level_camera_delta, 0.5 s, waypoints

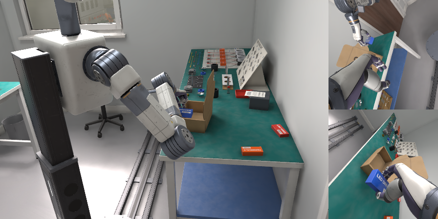R 48 609 1209, 36 93 -9, 25 0 97, 42, tips 15 16 124, 24 73 125, 6 73 124, -10 43 56, -22 41 51. L -198 597 1414, 19 97 17, -65 0 76, 36, tips 15 -21 125, 24 -72 126, 6 -73 126, -10 -40 67, -22 -39 60. Base. Camera 764, -2 44 90, 100 6 0

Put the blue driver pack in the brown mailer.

R582535679498507494485t500518497i499493499m500489497r500499499l500500500 L500500500500500500501t500501500i500500500m500500500r500500501l501499500 B500500500
